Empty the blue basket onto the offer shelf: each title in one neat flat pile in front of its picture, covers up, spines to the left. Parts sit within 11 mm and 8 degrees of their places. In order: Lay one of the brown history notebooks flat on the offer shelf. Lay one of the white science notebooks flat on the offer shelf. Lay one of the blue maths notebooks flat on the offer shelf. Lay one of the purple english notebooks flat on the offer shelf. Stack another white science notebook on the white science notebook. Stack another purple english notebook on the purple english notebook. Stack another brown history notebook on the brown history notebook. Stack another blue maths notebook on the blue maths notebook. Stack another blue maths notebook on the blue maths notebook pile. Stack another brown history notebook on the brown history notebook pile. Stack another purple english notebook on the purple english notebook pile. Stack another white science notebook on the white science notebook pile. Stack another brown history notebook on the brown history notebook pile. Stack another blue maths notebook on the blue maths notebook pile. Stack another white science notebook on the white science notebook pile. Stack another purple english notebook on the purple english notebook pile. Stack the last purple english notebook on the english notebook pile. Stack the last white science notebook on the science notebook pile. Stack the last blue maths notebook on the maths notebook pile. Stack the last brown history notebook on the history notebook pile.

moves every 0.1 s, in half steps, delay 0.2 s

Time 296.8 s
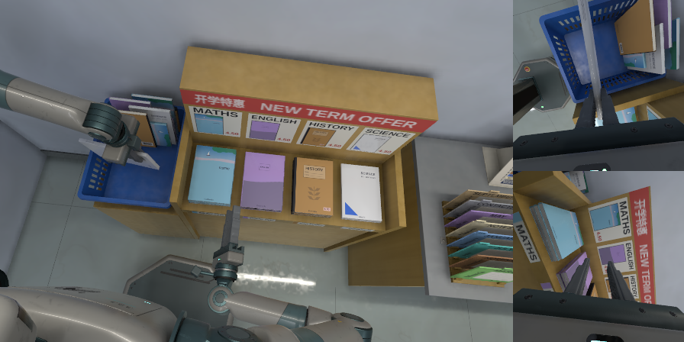C570 R503746305510512599539408507040e574716216 L430735339509599511529487595012e344640342

R464474499517490524500 L603482462533572477500
R464474501515490526500 L611486465533574477500
R462472499515490526500 L613486463535574477500
R460472499515488526500 L611484461535572475500
R460472499515490526500 L611484459535572475500
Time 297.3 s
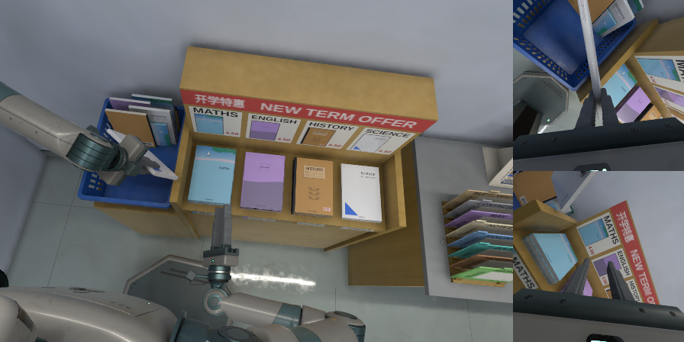C570 R495741305502500600556417499040e572718217 L450730330535591522568460561012e352643345

R462472501515492524500 L609484461533570475500e544520509
R464474501515494522500 L601486462533568477500e544512509
R472480501512494518500 L579488470526554481500e538504507
R480486500508496512500 L553490479518536486500e522504505
R488490500 L528492489510518492500
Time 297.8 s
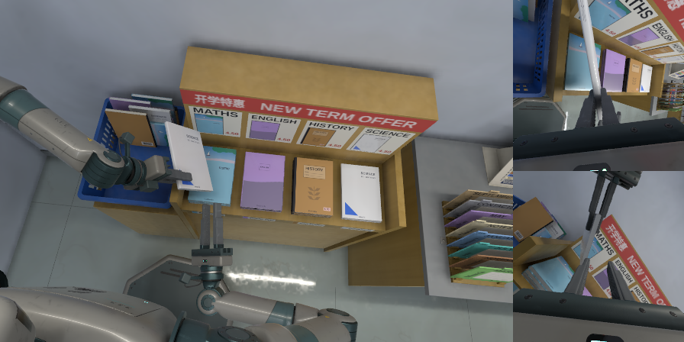C570 R486735306497488599571430494040e567722219 L474727321562577516577436506012e362647347

hold
hold
hold
hold
hold
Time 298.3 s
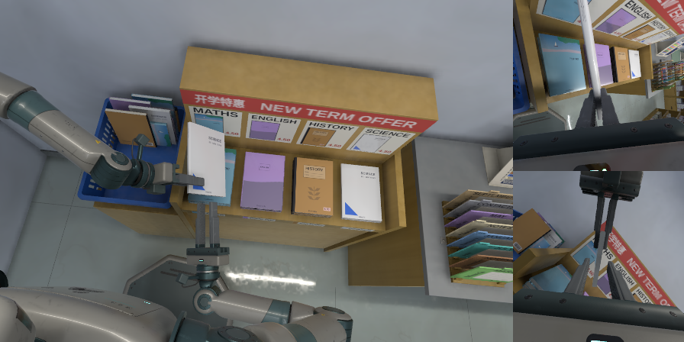C570 R484733306496486599574433493040e566722219 L479727319567573513574433494012e364648348

R500500498
R502500498
hold
R500500498
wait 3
R495492526
R493488556500502502500e489506544
R492484578
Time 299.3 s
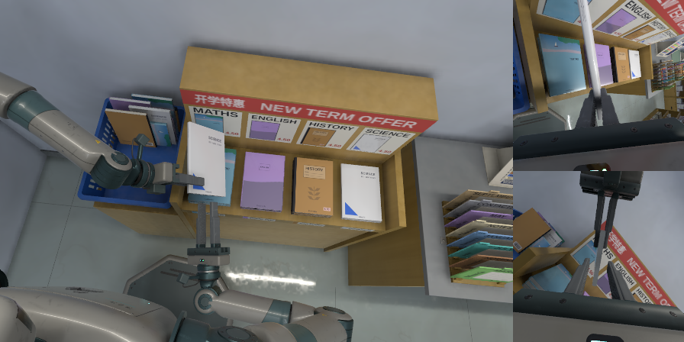C570 R485734306496486599574433493040e567722220 L479727319567573513574433494012e364648348

R492486578
R497490554500500500500
R497494524500500500461
hold
hold
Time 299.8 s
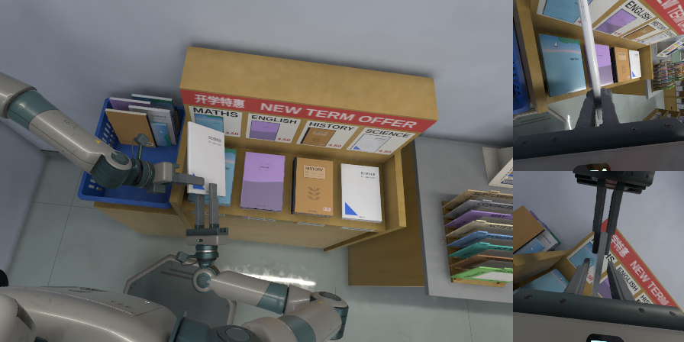C570 R484731321497486599574433493040e564723229 L479727320567573513574433494012e364648348

L500498498502500498500
L500498500500500498518
hold
hold
hold
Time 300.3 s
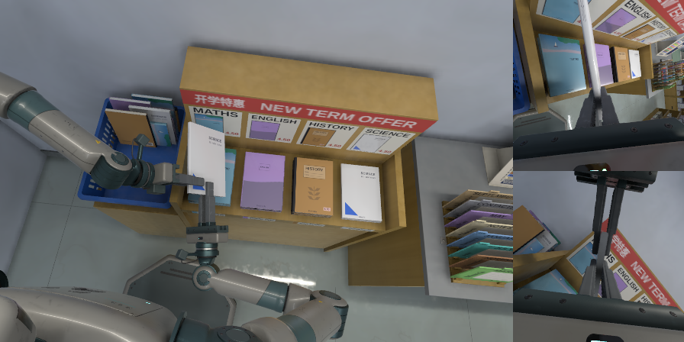C570 R484732321497486599574433493012e564723229 L479727319567573513574433493030e364648348

R502498498 L496498496500500500540
R514506498 L488488496
R532518501502500496500 L472476497500498500500
R570528500498500492500e550462489 L448466509498490504500
R606532497494502486500e574438482 L425468524492482506500
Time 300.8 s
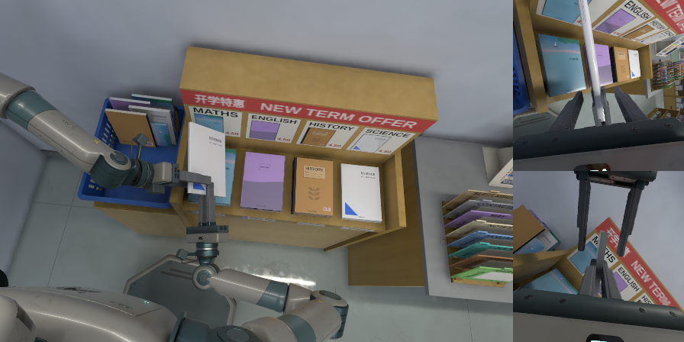C570 R485733321497486599574434493012e566722228 L478725319567573513574433493070e362646347

R636528491492502480500e593416470 L411488556488466512500
R650524488491502476500e597404462 L402512582486452516500
R658520486491504474500e591398460 L397530602486440520500
R658518488489504474500e581396462 L395538609490432520500
R658516488491504474500e569400462 L393540611492428520500
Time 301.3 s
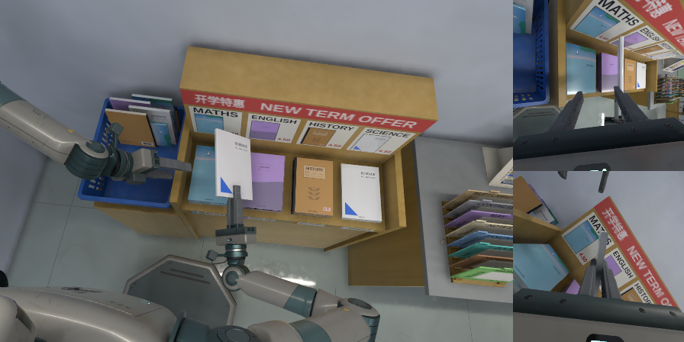C570 R512740320496493600565424497012e585704221 L460723330558579522578439516070e346639343

R656518488489504474500e559404463 L393540611492426518473
R656518488491504472500e549410465 L391540609490428516500
R656518488489504472500e541414469 L393538605486432514500
R654518488489504474500e533424473 L393540603480438512500
R654518488489504474500e527432477 L396538599472444507500
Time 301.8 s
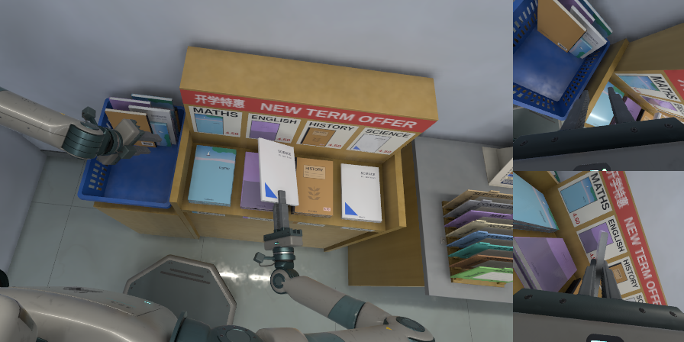C570 R548744317498503600547412504012e599681213 L437732356529588538563452561043e339640340

R654518488491504474500 L398540598466450507500
R654518488491504472500 L398538596462454507500
R652518490489504472500 L400538594460456507500
R652518490489504474500 L404538590460458507500
R648522492489504474500 L416544576464462509500
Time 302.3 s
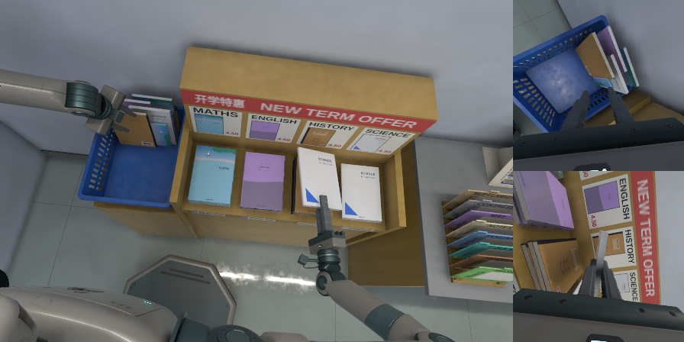C570 R583749315501513599528405512012e604668208 L414742379509597523534475591043e336639338

R644526492489504474500 L433548560472470509500
R624540495491504476500 L455546537484480506500e538532515
R600550500493504478500 L476538519494490504500
R566550504494504482500 L490522506500496502500
R538538503496504488500e491534530
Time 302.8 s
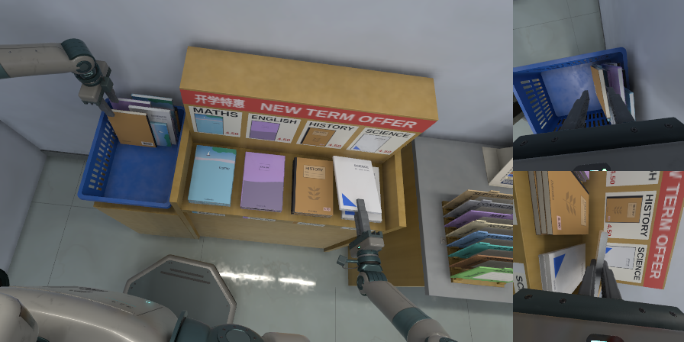C570 R615757314506522597509403521012e604668209 L399752393501600500511499599043e343645341

R516520502
hold
hold
hold
hold
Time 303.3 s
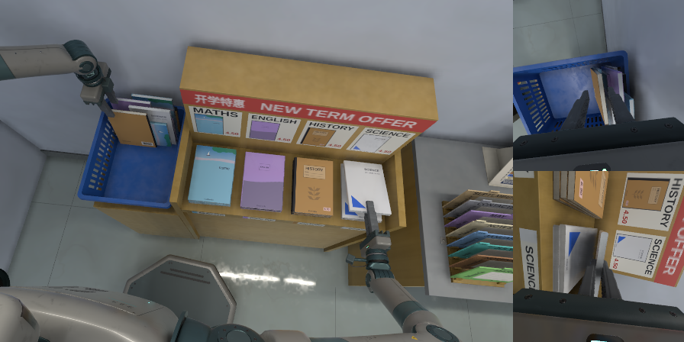C570 R622764315510524597503403524012e603672212 L398754394500600501510499599043e343646342

hold
R496494498
R494494498
hold
R496494498
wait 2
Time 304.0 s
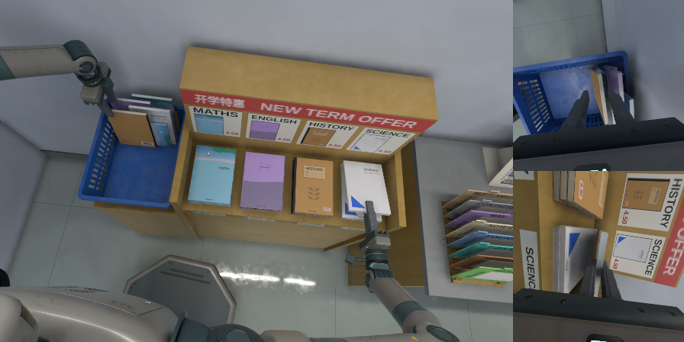C570 R622764314510524597503403524012e603672212 L398754394500600501510499599043e343646342

hold
R498502500 L498516500
R498508500 L498536500
R496510500 L498560500
R498504500502500498540 L498568498
R498500500502500498540 L498566486
R498500498498500500538 L497552474e508526498
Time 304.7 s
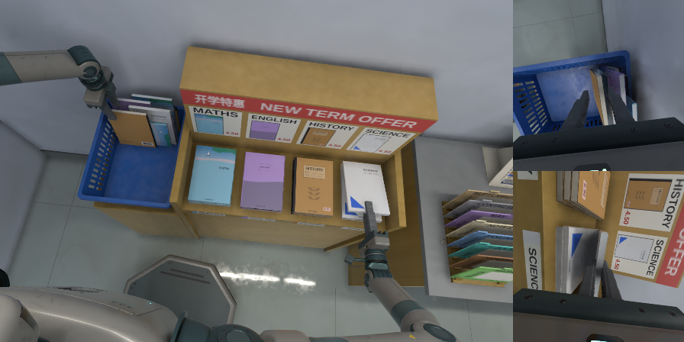C570 R622766315509524597503403524020e602674213 L398763394500600500510500599043e346652342

R496504496480500502500 L495534466
R498506494460500503500 L495518462
R496506490446500505500 L495508472
R496506484442500507500 L494502486500502500460
R493502472454498505500 L498502496500500500460
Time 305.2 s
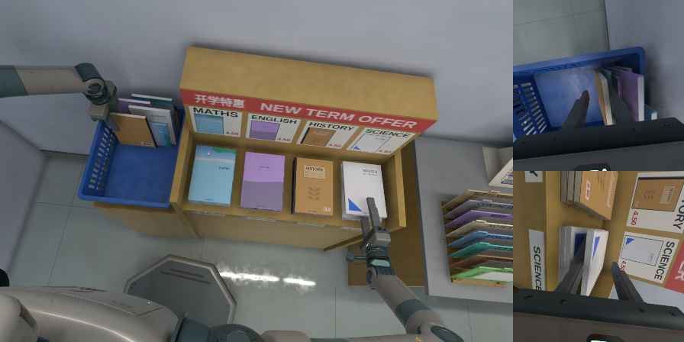C570 R622767314509542590504409542058e604666211 L398771388500600501510499599043e345655341

R493500460472498503500 L498500498500500500460
R491500446 L500498500500500500487
R489498444496500502482 L500494498
R473494457500498504500 L498480496
R455490475504496508500 L496456492
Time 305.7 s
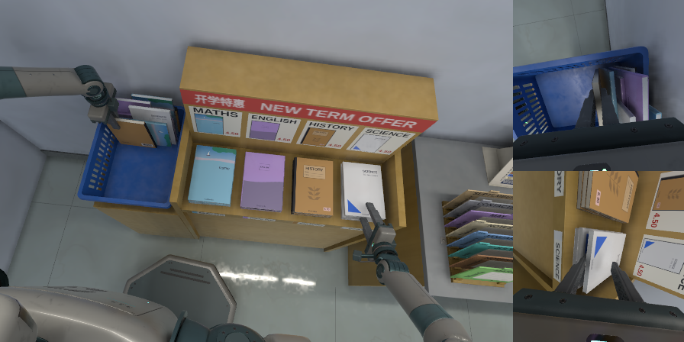C570 R621768305508561579506421560056e606656206 L398772388500600500511500599012e345655341

R416482486512492516500 L496416484
R384476487517488522500 L497382476e460424491
R358470485521486529500 L497356472e452412485
R348468484521484531500 L497346468498502498500e452414483
R342468484523484533500 L505354466498510492500e451428475
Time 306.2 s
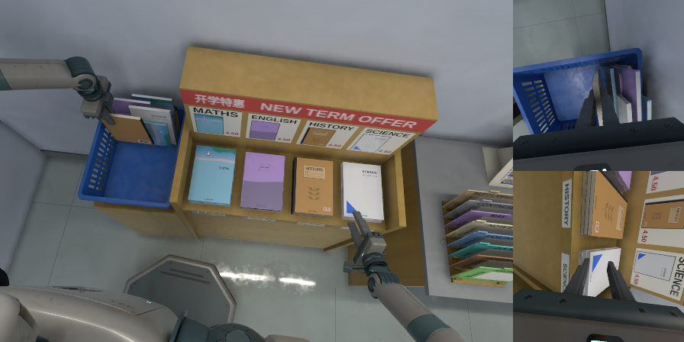C570 R602765301495554584513417554040e606654202 L397753384500600502511499599012e337643339

R344468488523484533500 L515366466496520482500e451438471
R346466490525482537500 L529384465495536470500
R350462492527480539500 L545398461493550460500
R352462494529480541500 L561418455493560454500
R354462498531480541500e485568536 L575440448493564452500
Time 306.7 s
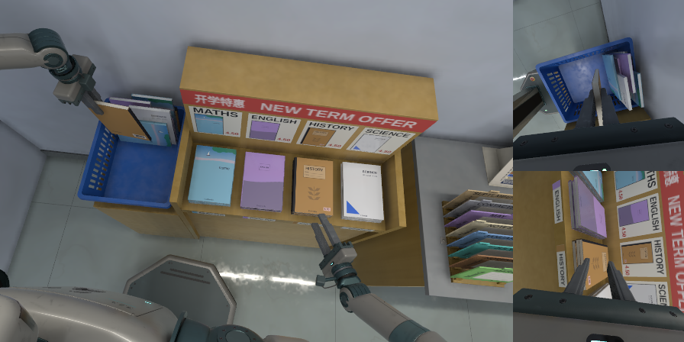C570 R568758299473534590530414541040e605660203 L402724377515599497530498595012e325631332

R354462500531478541500 L592464438493566450500
R354462502529478541500 L604480429493566450500
R352464502529478543500 L612494423491566448500e532562521
R350464502529480543500 L616496419491564448500e545568527
R348464504529480541500 L614498419491564448500e555572529
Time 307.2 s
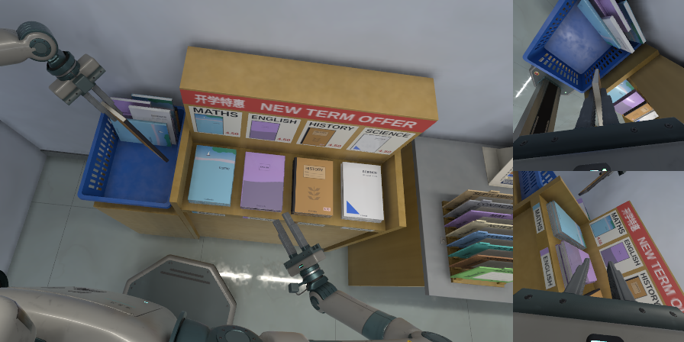C570 R535750299453501588552419528040e601677211 L422716363543587476570484569012e324639332

R346464506529480541500 L612498419493564450500e571578534
R344464508529480541500 L606496421493564450500e579578532
R344464508529480541500 L598496424493558454500e585574530
R346464510529480541500 L575496440493544462500e573562522
R354466510527482537500 L553498457495530474500e558544515
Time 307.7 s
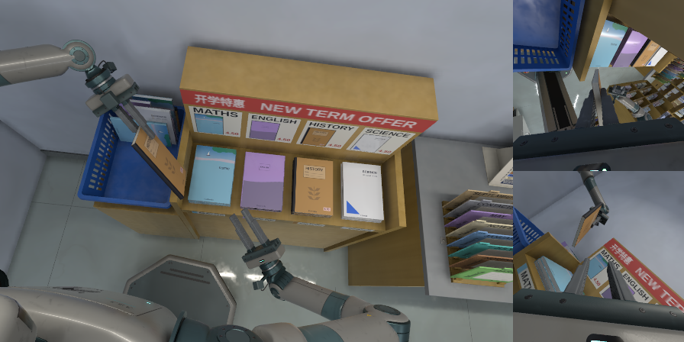C570 R500742302446465576572434521040e586702224 L447716345553565446585457531012e340655339

R382472507521486529500 L527496477496516486500
R418480504516490518500
R456488501508494510500
L500496498500500498500
R496498498 L500498498
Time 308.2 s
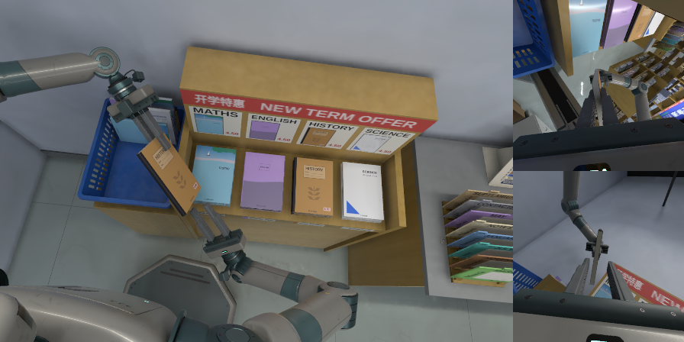C570 R476737304448442563583447519040e569719235 L454716340551558437583448520012e347660341

L500498498498500498500
hold
hold
hold
hold
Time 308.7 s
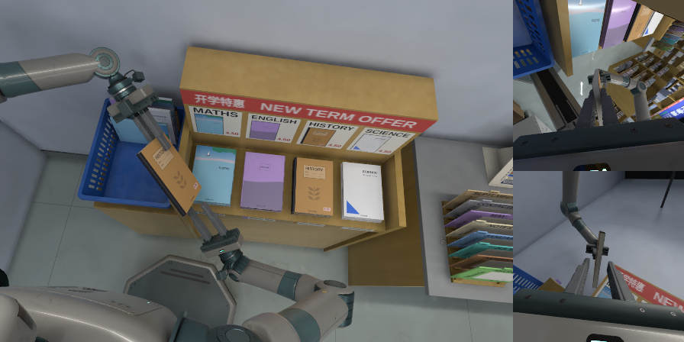C570 R476737304448442563583448520040e568719235 L454716340552557437583447520012e347661340

R502500498 L500496496
hold
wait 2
R484482516
R467464533e493498530
R457452549
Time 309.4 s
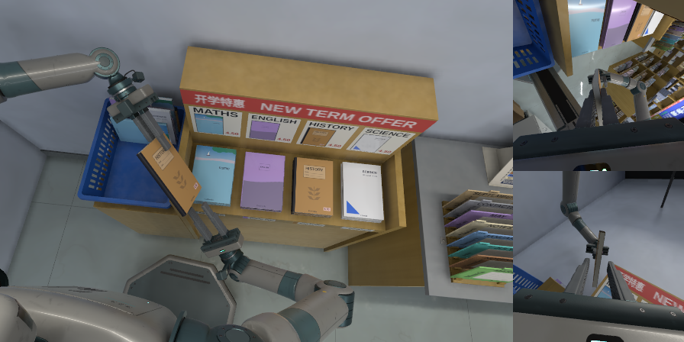C570 R476736304448442563583447520040e568719236 L454716340552557437583447520012e347661340

R459454547
R471468531
R486482514500500498460
hold
hold
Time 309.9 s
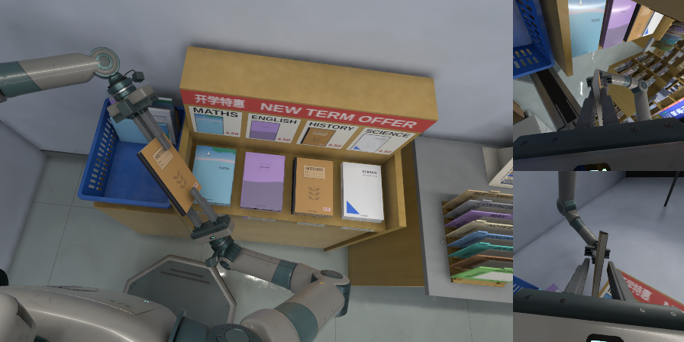C570 R468728313448442563583447520038e566719242 L454716340552557437583447520012e347661340

hold
L500498498500500500518
hold
hold
hold
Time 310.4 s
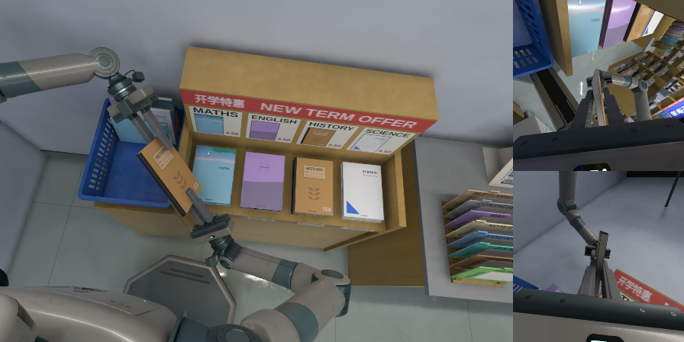C570 R468728313448443563582447520012e567718242 L454716340552557437582447520030e347661341

R502498496 L498498498500500500540
R510504490 L490488508
R528514483500504498500 L479480522500498502500
R567526478494510488500 L465476541500488508500
R605532477491518478500 L453482555500476516500
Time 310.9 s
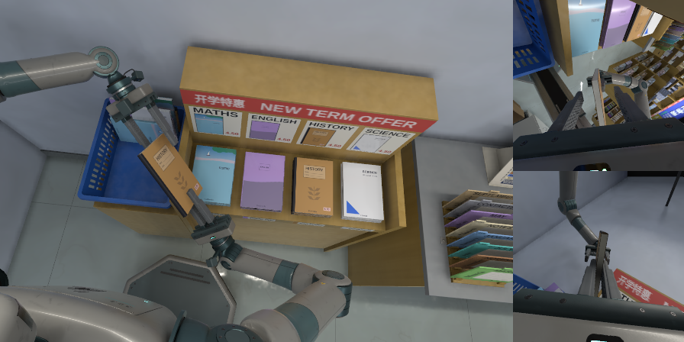C570 R470730312448443564582446520012e568718240 L453715342552557437583447520070e346660340

R638532483487526468500e590426432 L448506563501460526500e456462489
R656530492483530462500e594410430 L448530563505446536500e450456485
R662526498481534458500e588402432 L449548561509436542500e450452485
R660526502481534456500 L448556563515432546500e456446485
R656526506481534456500 L446558565521430547500
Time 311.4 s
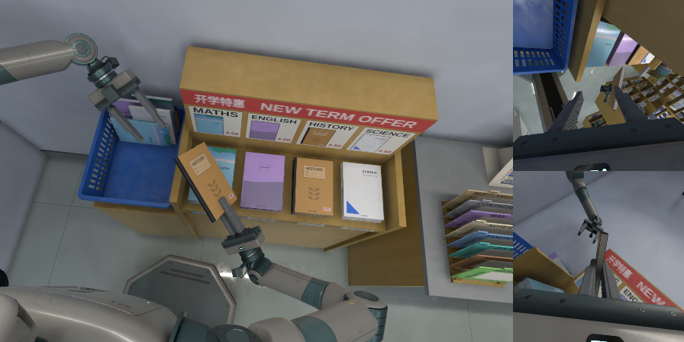C570 R500737309450466580569429513012e587701225 L442718355556570456581464546070e336652337

R652526508481534456500 L444556565523430545463
R650526512481534458500 L442554563519428540500
R646528514483536458500 L441552561515426536500
R642530515483534456500 L441552559507424534500e516468510
R638534519481534456500 L441552557499422530500e530476519
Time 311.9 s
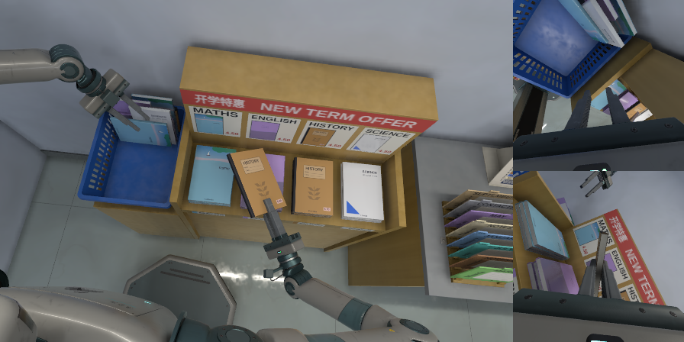C570 R535744312467496594543411511012e599682212 L430731370542591495554479581033e331641336

R635536523481534456500 L441552555491420528500
R629540525481534456500e508480500 L439552551485420528500
R617544523483532458500e502496510 L439550547481420530500
R601548522485530464500 L439552545479422530500
R574544516489522472500 L447556539483434528500
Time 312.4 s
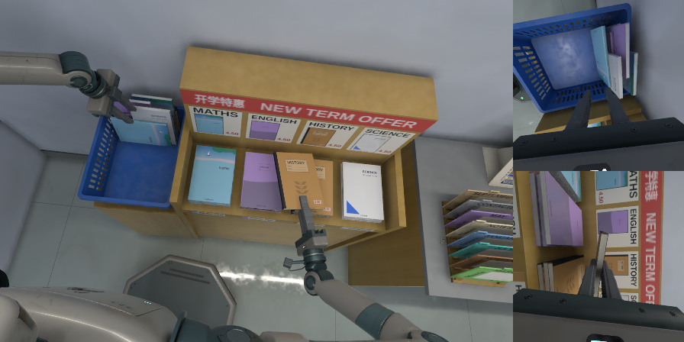C570 R565753317496518598514403519012e602674209 L417743382518598507500493600033e338638340

R546534511492514482500 L457560529487448524500
R520518504496508490500 L472552517494468518500
L484540506498482510500
L492522500
L496510498
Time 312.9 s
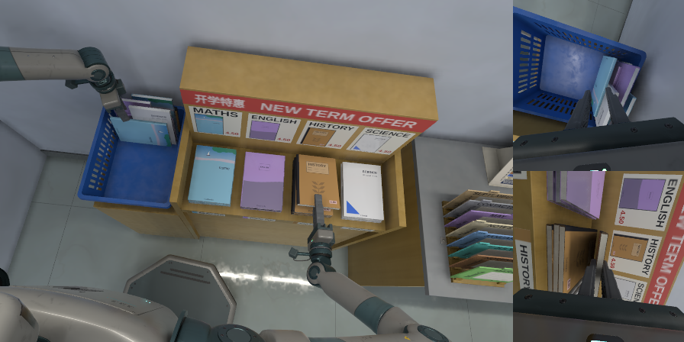C570 R576761319510525596503403525012e601677211 L408755389500600501464499593033e349644344

R498496498
hold
hold
hold
hold
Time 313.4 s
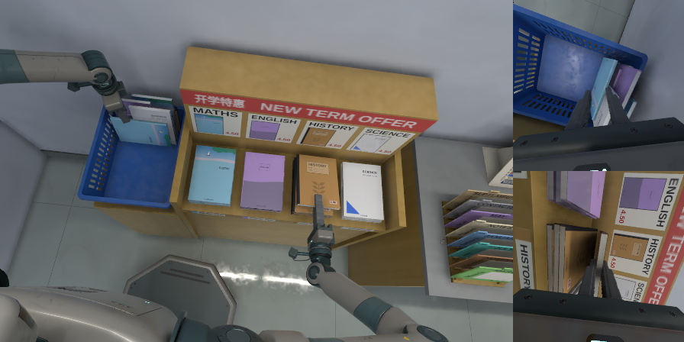C570 R576761319510525596503403525012e601677211 L408757389500600501463499593033e350645344

R496494498
L496498500
R496494500
hold
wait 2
R498502500 L474508507500518500500
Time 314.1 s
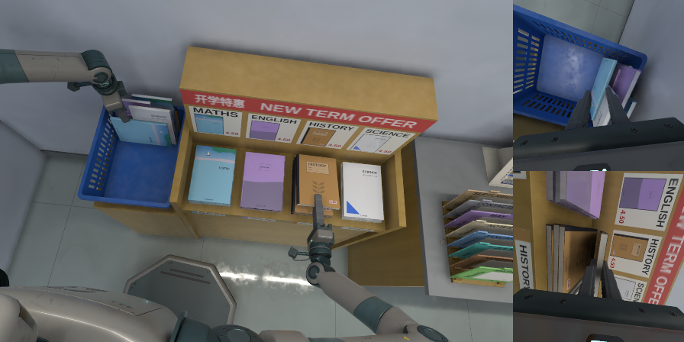C570 R576761319510525596503403525012e601677211 L408757389500600501463499593033e350645344

R498510500 L450518517500538500500e486512494
R498510500 L421530528500560500500e476520489
R496504500502500500540 L409540532500570500500
R496500498502500500540 L415558526500558500500
R498498498498500500540 L434570518500536500500
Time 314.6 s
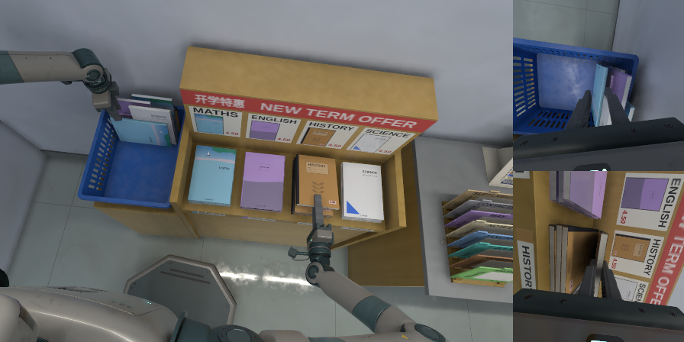C570 R576763319510525596503403524017e600679212 L397762394500600501494499600033e346648342

R500504496480500502510 L460576509502518500500
R502508492460500503500 L476572503
R500510490448500505500 L490560496502502500500e522540501
R494508486446498505500e524430517 L496548490
R491504476458498505500e518444514 L496532482
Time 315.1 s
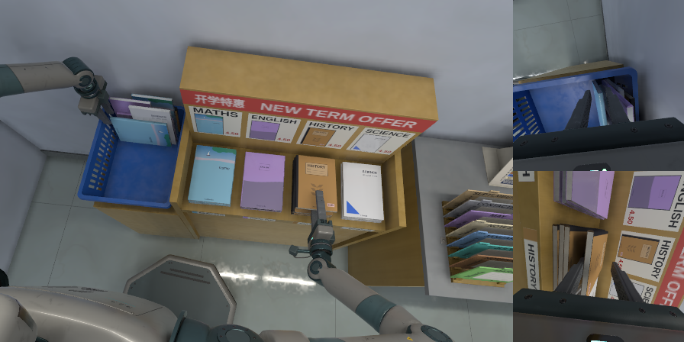C570 R577764319510543590504410542058e602672212 L387778396500600501511499599033e346660340

R491500462472498503500e512458500 L499520474
R491500448484500504500e506472484 L515514474
R493498442494500502482e505478478 L537516479
R489496452 L548520483
R481494472504500502500 L548520489
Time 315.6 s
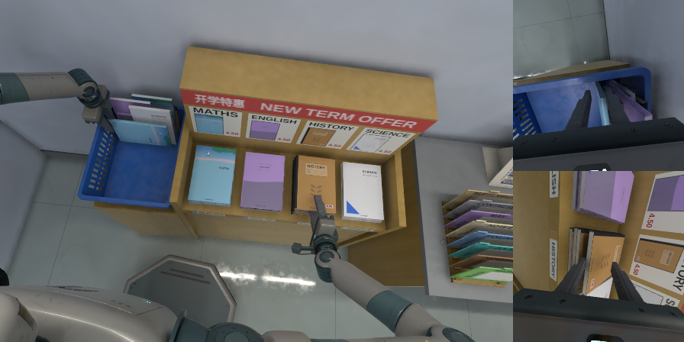C570 R575765311508561579507421561046e605662211 L390784392500600501511499599033e347662340

R466488485506502506500 L532514495
R448484487510504508500 L514508496500500500467
R436478484512508510500 L502502498
R428476482514510510500
R428474482514512508500
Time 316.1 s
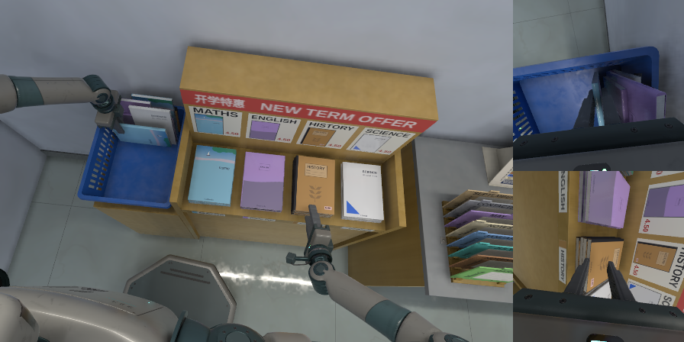C570 R567763306507557582512418557040e605664209 L397787391500600501511499599012e352665341

R428476482516514508500 L498496498
R430476482516516506500 L496486490
R430476484516516506500 L497470478
R430474486516516506500 L495438454
R430474488518516506500 L492408428e434424490
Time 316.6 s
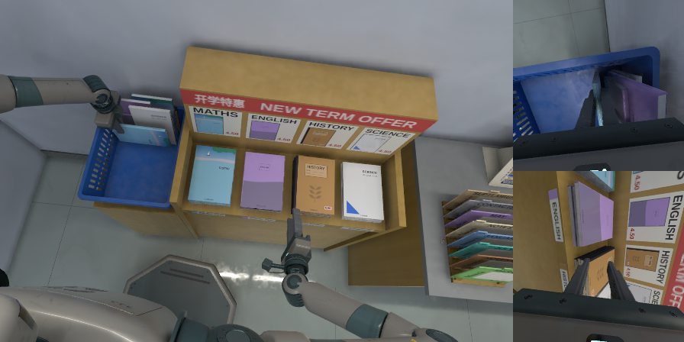C570 R551758302513549586522414545040e602674211 L396785390499600501511499599012e350663341

R430474490520516508500 L490386412e420410482
R432472492520514508500 L490376402e421410476
R432472496522514511500e459578521 L492376398496498498500e425418470
R430472498522512511500e455576521 L495376396496496498500e429424464
R428474498524508513500e454572519 L505382392492486492500e433438462
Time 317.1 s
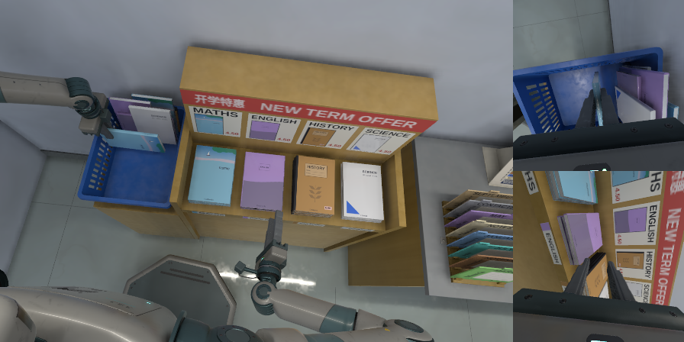C570 R536752301520537591533410529040e594691214 L394762371500600502511498599012e334644337

R428474498524506513500 L521390386486472486500e435452458
R428474498524502515500 L541402379480456480500e443468461
R426472498524500515500 L559412375477442473500e451480463
R426472500526498517500 L583426386473436471500e467496475
R424474500526496517500 L604442401473434469500e488506492
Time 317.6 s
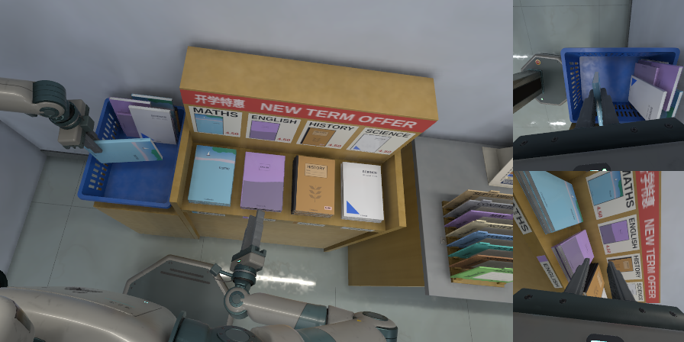C570 R519746301521522595543410511040e584706217 L400738346511599495486507599012e319634328

R424474500526494519500 L632460423473434469500e520518516
R424474502524492521500 L650474438473434467500e541530533
R424474502524492521500 L661482448473434467500
R422472502524492521500 L665482452475434467500
R422472500523492523500 L663482454475436467500
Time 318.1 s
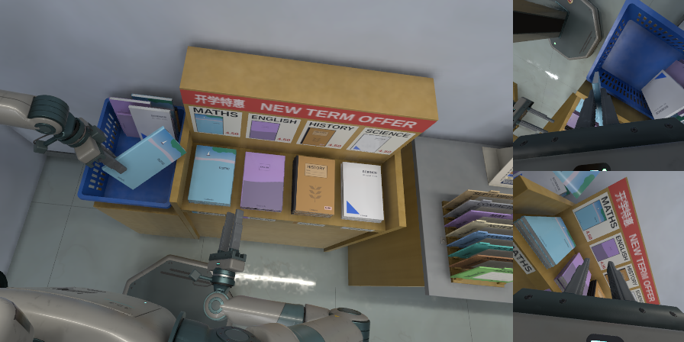C570 R502740301515507599556417497040e573717220 L428730329538592488444533576012e324638331

R424472500523492523500 L659482454477438467500
R426474500522494521500e445538521 L655482456477438467500e577606528
R428474502522494519500e441538525 L651484458477440469500
R440478503518496516500e449532523 L629484465481450474500
R456484501512498512500 L595488476486462480500
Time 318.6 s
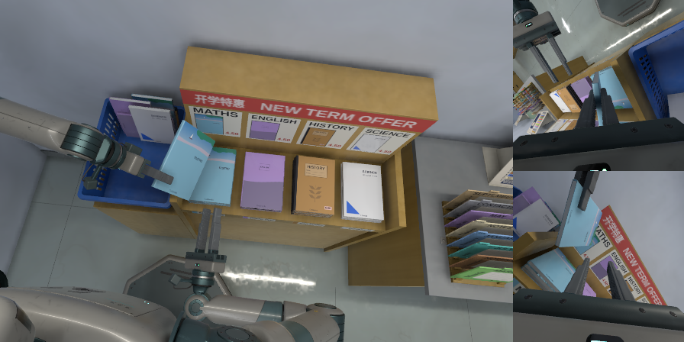C570 R485735302510491599569429486040e560727223 L463727320560580498426557534012e341657339

R474490497508498506500 L556490485492478486500
hold
hold
hold
hold
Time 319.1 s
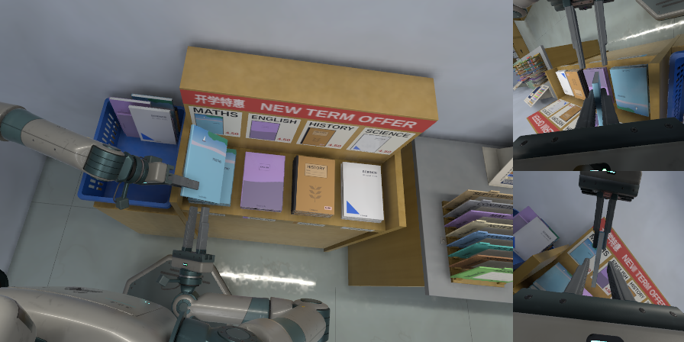C570 R479733302510485598573434483040e555730224 L476726316567574503427566517012e350670339

hold
hold
R500500498 L502498498
hold
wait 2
R503496528500502500500
